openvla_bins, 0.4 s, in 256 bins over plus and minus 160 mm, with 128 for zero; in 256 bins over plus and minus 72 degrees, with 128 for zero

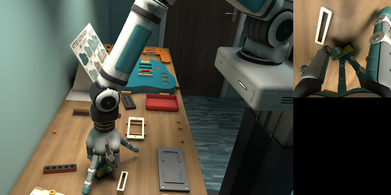R -131 214 775, -8 87 49, -80 -34 49, 12, tips 0 -16 148, 110 -36 132, 7 10 148, -8 11 147, -111 -36 131. Base. Camera 600, 7 -87 -49

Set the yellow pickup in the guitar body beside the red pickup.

128 125 126 128 128 128 0 128 135 124 119 131 135 125 123 124 131 123 125 136 131 135 128 128 128
